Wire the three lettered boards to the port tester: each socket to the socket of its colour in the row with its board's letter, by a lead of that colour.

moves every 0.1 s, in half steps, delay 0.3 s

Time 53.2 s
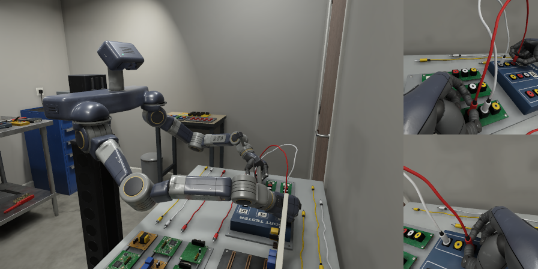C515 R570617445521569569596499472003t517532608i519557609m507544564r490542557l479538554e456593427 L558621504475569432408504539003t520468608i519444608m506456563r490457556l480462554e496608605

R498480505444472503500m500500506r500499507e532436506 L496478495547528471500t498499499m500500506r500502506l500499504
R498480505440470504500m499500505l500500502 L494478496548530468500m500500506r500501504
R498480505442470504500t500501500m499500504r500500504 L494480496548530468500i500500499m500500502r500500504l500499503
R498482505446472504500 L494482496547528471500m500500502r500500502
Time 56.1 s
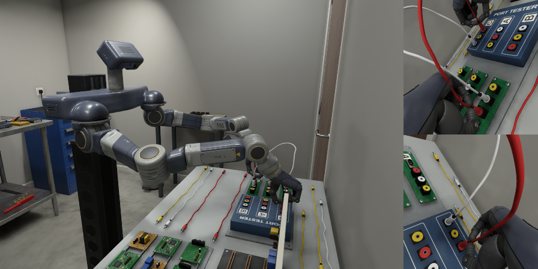C515 R569615444501600500598499518000t517536605i519554607m506543572r490540564l479539558e467574432 L558618505501600498435502576000t517464605i519446607m506456572r490460564l479461558e512581597

Lm500500497r500500497l500500498
Rm500500497r500501497l500500498 L498546501m500500497r500500497l500500498
hold
Rm500500497r500501498l500501498 Lm500500497r500499498l500499498
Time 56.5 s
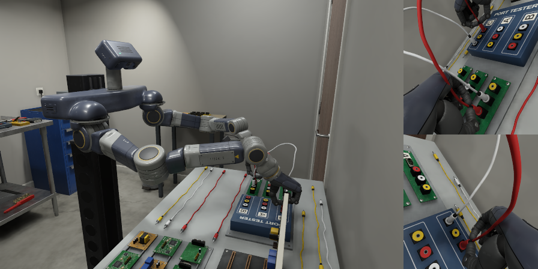C515 R569615444503600500598497518000t517536604i519555605m506543568r490540561l479540555e467575432 L558619505502600497435504576000t517464603i519445605m506456569r490460561l479460555e512582597

R497544499 L499542503
R497528499 L499528503
R496510499m500501499r500501499l500501498 L499510503506500504500m500499498r499499499l500499499
R496494499 L499492503e504480501
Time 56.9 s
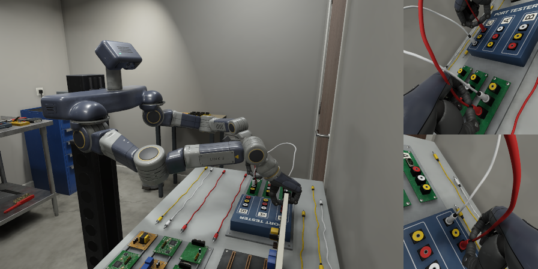C515 R569615444503600500598497518000t517536604i519555605m506543565r490541558l478540553e467575432 L558619505502600497435504576000t517464603i519445605m506456566r491460558l479460553e512582597

R496480499e499482496 L497478503e504476501
R494478500m500501499r500501499 L495476504r500498499e502488499
Le501496497
Ri501495498 Lt500495498
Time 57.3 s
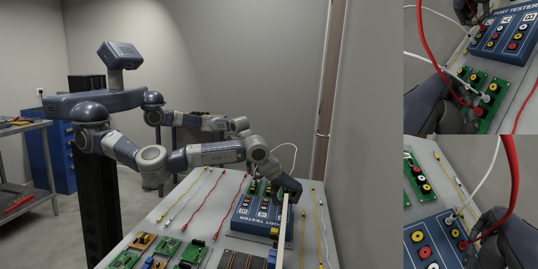C515 R570615444500600500598500518000t517535606i519554607m506544563r490542557l478542551e467574432 L558618505500600499435500576000t517465606i519446607m506455563r490459557l478459551e512580597

Rt500504498 Li501505497
hold
Rt500505498i501494497 Li501506497
Lt500495497
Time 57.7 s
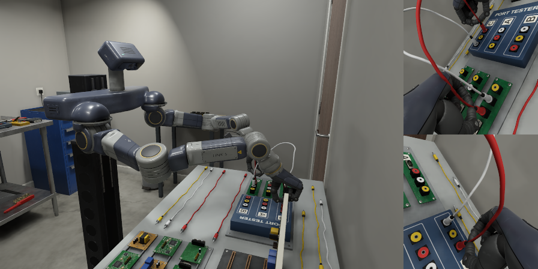C515 R569613444500600500598500518000t518537606i519553608m506545563r490543556l478542550e467572431 L558616505500600500435500576000t518463606i519447608m506455563r490457556l478458551e512579597

Li501506496
Rt501505497
R494496502
R493490498t501502498i501498497m500500502r500499502l500499501 L498490505t500498498i500502497m500500502r500501502l500501501
R489482493t500496500i499506499m500499507r500499503l501499503 L498482511t500503500i499494499m500501507r500501504l501501503
R482470485t500492500i499511499m500500507r500498508l501498508 L497470520500498500500t500508500i499489499m500501509r500503507l501502507
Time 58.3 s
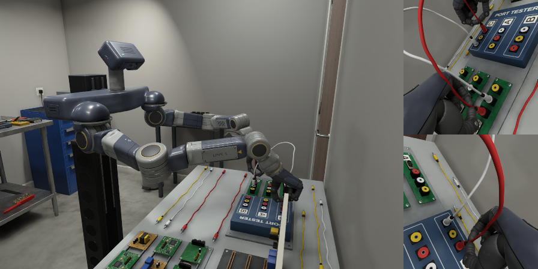C515 R569612444500600500598500518000t517537607i519553609m506545562r490543556l478542550e467572431 L558616505500600500435500576000t518463607i519447609m506455563r490457556l478458551e512579597

R470462481497502499500t500492501i499511500m500499508r500499505l501499505 L494464530502498499500i499489500m500501507r500502507l500501504
R450458480494504500500t500495500i499507500 L488462543507496495500m500500505r500501505
R429456479490506501500m500499504r500500502l500500502 L477458555510492492500l500500502e489466540
R410460485485508501500m500500502r500499503e436482440 L462462560512490492500r500500502
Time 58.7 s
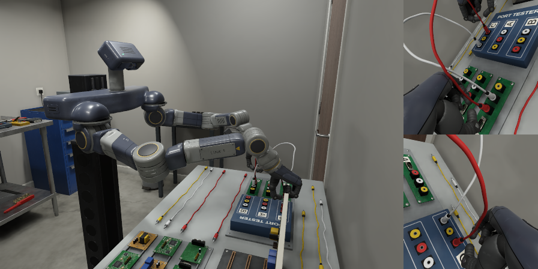C515 R567608442500600500598500518005t517532606i518561608m506544569r490541562l479540556e466571429 L558611508500600500435500576004t518467606i518439608m506457571r490459562l479461556e512577599

R396470495484510502500i500499500r500500502e433478443 L451472560512490492500
R392480500482512504500i500499500r500500502l500500501 L446480556514490491500l500500501
R393490504482512504500 L445486554516488492500
R395494508482512502500 L446492551517486490500
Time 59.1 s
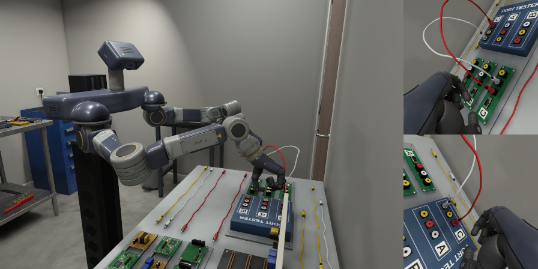C515 R551599437500600490599501513010t517529606i517565608m506543574r490540565l478540559e454568418 L552603520506600507430499572009t518470607i518435608m506457574r490460566l478461558e509571607

R393500510480514503500e446482473 L444498552519486489500
R391504511478514504500l501499500e453472481 L442502551519486489500l501500501
R392510513476516504500 L442506551521486486500
R395518514474516505500 L441512549521484486500
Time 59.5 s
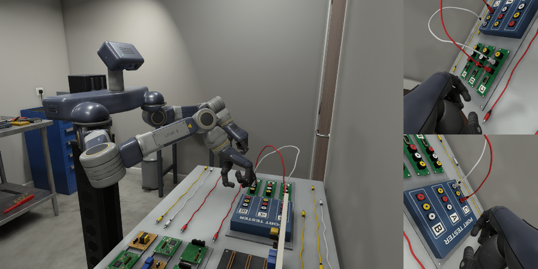C515 R528597438498597477600503503010t517529606i517565608m506543574r490540566l478540559e440565408 L541600532513597520424497564010t518471607i518435608m506457574r490460566l478461559e505566615

R398518517473516503500 L443512548521484488500e501470496
R398522517473518503500 L442518546523484487500e508468487
R397526520474518505500e512458509 L442522546524482485500e515454469
R399534519474518505500e528450518 L444528545522482486500e517448458
